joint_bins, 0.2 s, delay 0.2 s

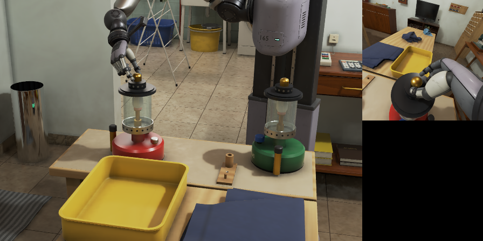R joints 144 49 1 89 18 -35 -44, 540 -272 268, -5 59 -81, 100 9 0, 21, tips 12 16 104, 12 62 106, 5 36 62, -8 33 55. Torso joints 825. Base. Camera 1799 522 720, -83 -42 -37, -46 89 2

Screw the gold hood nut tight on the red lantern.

103 117 141 92 126 91 115 65 128 128 128 128 128 128 128 128 128 128 128 128 128 128 128 128
